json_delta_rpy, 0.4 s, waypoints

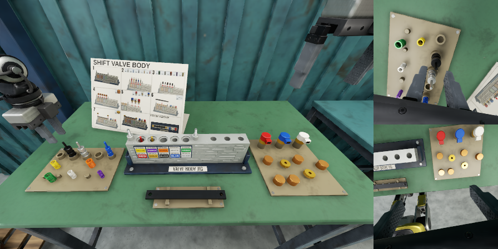R 350 -307 333, 0 0 -100, 0 -100 0, 110. L 507 355 121, 0 0 -100, 99 -12 0, 30. Base. Head -8 40. Camera 124 -11 441, 76 -10 -64, -13 -99 0

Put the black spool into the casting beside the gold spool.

{"right": {"position": {"x": 0.2, "y": -0.1, "z": -0.1}}, "left": {"position": {"x": 1.2, "y": -1.9, "z": -28.8}}}
